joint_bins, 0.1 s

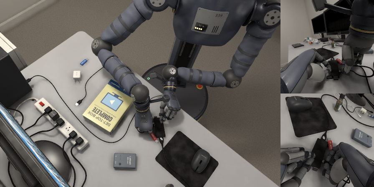R joints 29 43 -42 110 -132 76 -138, 469 -167 1, -31 20 -93, 95 15 -29, 0, tips 18 35 107, 19 55 109, 6 44 66, -10 42 58, -21 41 53. L joints 23 -2 -80 94 -50 -93 114, 449 -119 23, 64 -25 -73, -72 -52 -46, 0, tips 17 -45 120, 18 -55 126, 7 -44 68, -10 -42 60, -21 -40 54. Torso joints 620. Base. Camera 880 -230 1028, -48 0 -88, -14 99 7

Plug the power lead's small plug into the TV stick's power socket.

129 128 127 128 128 129 128 0 128 128 128 128 128 128 128 128 128 128 128 128 128 128 128 128 128 128 128 128 128 128 0 128 128 128 128 128 128 128 128 128 128 128 128 128 128 128 128 128 128 128
